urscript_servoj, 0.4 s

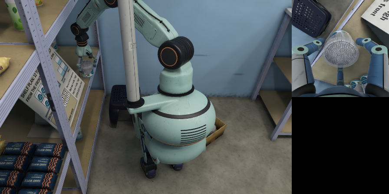R joints -37 48 78 -12 43 -36, 470 366 545, 1 1 -100, 15 99 1, 90, tips 0 -53 147, 46 26 147, -46 27 147. Torso joints 22. Base. Camera -818 392 1393, 71 -23 -66, -29 -96 2
servoj([-0.6454, 0.8313, 1.3642, -0.2156, 0.7455, -0.6299])
rq_move(94)
set_thumb([0.000, -0.053, 0.147])
set_index([0.046, 0.026, 0.147])
set_middle([-0.046, 0.027, 0.147])
set_torso([0.022])
set_base([0.000, 0.000, 0.0000])

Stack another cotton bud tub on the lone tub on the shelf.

servoj([-0.6474, 0.8158, 1.3693, -0.2140, 0.7558, -0.6307])
rq_move(73)
set_thumb([0.000, -0.059, 0.147])
set_index([0.051, 0.030, 0.146])
set_middle([-0.051, 0.029, 0.147])
